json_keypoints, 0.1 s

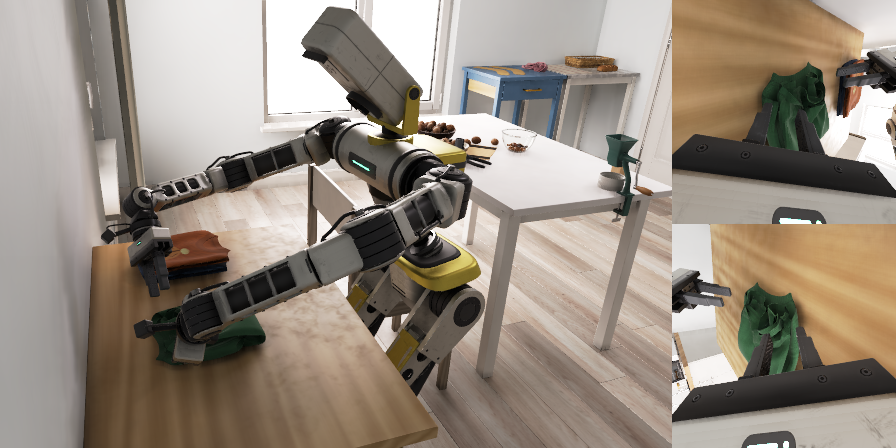R 560 -87 64, 1 72 -69, 41 -64 -66, 34. L 562 129 65, 3 -72 -69, -39 -65 66, 34. Base. Camera 743 1041 710, -44 -80 -41, -88 47 3
{"right": {"points": [558.9, -173.9, 147.2, 549.0, -70.3, 81.7, 570.8, -104.4, 46.5]}, "left": {"points": [557.9, 215.5, 147.5, 551.3, 111.6, 82.1, 572.0, 146.2, 46.9]}, "base": [0.0, 0.0, 0.000]}

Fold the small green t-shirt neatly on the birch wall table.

{"right": {"points": [560.9, -157.1, 153.6, 556.1, -57.3, 81.4, 573.2, -98.0, 46.1]}, "left": {"points": [561.9, 199.5, 153.0, 560.4, 99.6, 80.8, 576.3, 140.8, 45.6]}, "base": [-0.2, 0.0, 0.000]}
